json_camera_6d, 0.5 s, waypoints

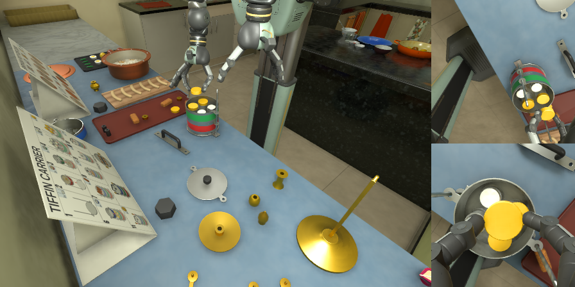R -74 -214 842, -7 92 38, -98 -12 12, 38, tips 0 -28 145, 23 91 138, 0 27 146, -23 90 139. L 99 -190 628, -2 74 67, -98 10 -14, 126, tips 0 86 139, 23 -84 140, 0 -84 140, -23 -84 140. Base. Camera 1456, 2 -75 -67
{"right": {"position": [-0.074, -0.214, 0.842], "rotation": [-0.162, 0.363, -0.918, -0.984, -0.125, 0.124], "gripper": 0.038, "thumb": [0.000, -0.028, 0.145], "index": [0.023, 0.091, 0.138], "middle": [0.000, 0.027, 0.146], "ring": [-0.023, 0.090, 0.139]}, "left": {"position": [0.099, -0.190, 0.628], "rotation": [0.177, 0.662, -0.728, -0.984, 0.105, -0.143], "gripper": 0.126, "thumb": [0.000, 0.086, 0.139], "index": [0.023, -0.084, 0.140], "middle": [0.000, -0.084, 0.140], "ring": [-0.023, -0.084, 0.140]}, "base": [0.000, 0.000, 0.000]}

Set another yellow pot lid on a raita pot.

{"right": {"position": [-0.062, -0.176, 0.876], "rotation": [-0.089, 0.370, -0.925, -0.995, -0.069, 0.068], "gripper": 0.023, "thumb": [0.000, -0.025, 0.144], "index": [0.023, 0.091, 0.138], "middle": [0.000, 0.022, 0.145], "ring": [-0.023, 0.090, 0.139]}, "left": {"position": [0.099, -0.190, 0.629], "rotation": [0.176, 0.663, -0.728, -0.984, 0.105, -0.143], "gripper": 0.126, "thumb": [0.000, 0.086, 0.138], "index": [0.023, -0.085, 0.140], "middle": [0.000, -0.084, 0.140], "ring": [-0.023, -0.084, 0.140]}, "base": [0.000, 0.000, 0.000]}
